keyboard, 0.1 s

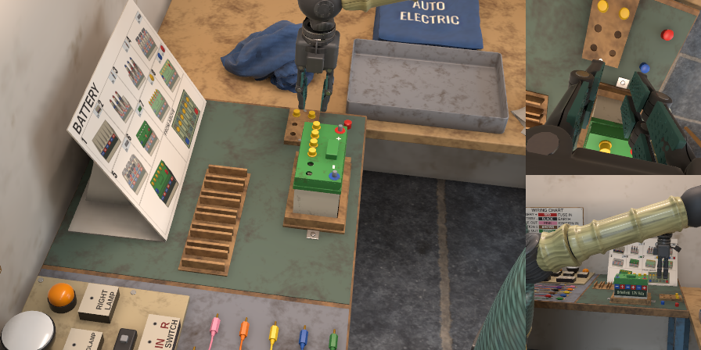R 121 999 1244, 1 100 -1, 99 -1 -15, 32. Camera 1133, 1 70 71, 100 -2 0

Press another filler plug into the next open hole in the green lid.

> d2 f12 w18
